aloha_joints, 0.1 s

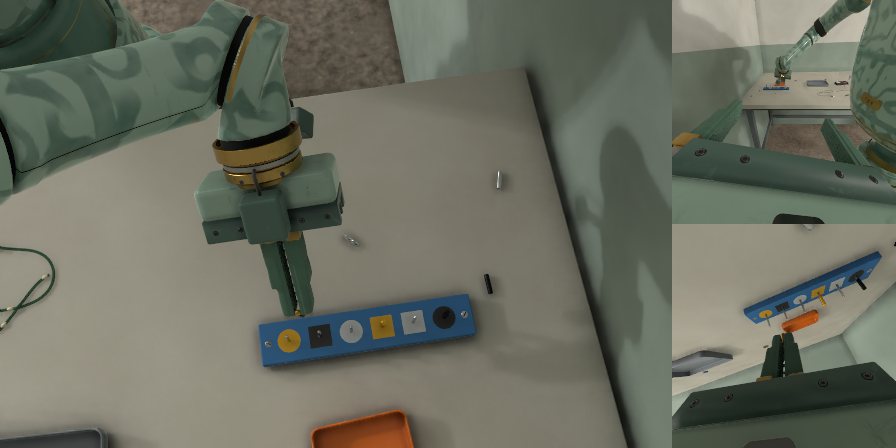R joints 23 76 -56 101 59 -105 -3, 314 -608 77, -3 -74 -67, 97 -18 16, 4. L joints 9 32 -13 108 141 -90 117, 358 108 234, -7 -99 -8, -96 9 -26, 110. Torso joints 391. Camera 325 -744 658, 7 31 -95, 96 -27 -2
[0.166, 0.552, -0.218, 1.892, 2.458, -1.568, 2.045, 1.00, 0.402, 1.324, -0.981, 1.761, 1.031, -1.830, -0.044, 0.04, 0.391]

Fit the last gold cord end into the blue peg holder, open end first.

[0.166, 0.552, -0.218, 1.891, 2.458, -1.568, 2.045, 1.00, 0.402, 1.275, -1.011, 1.694, 1.037, -1.917, -0.122, 0.00, 0.391]
